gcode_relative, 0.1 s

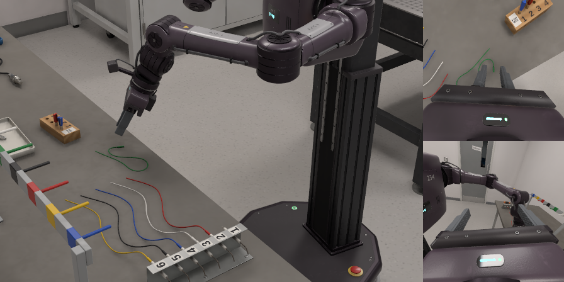R 379 -115 341, -2 100 -7, 96 4 29, 110. L 622 50 63, 44 -16 -88, -41 -91 -4, 29. Camera 1082 1519 963, -37 -77 -53, -90 44 0

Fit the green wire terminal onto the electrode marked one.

T2 G91 G1 X1.4 Y-2.3 Z-5.1 A-1.2 B0.5 C1.3 S23.5
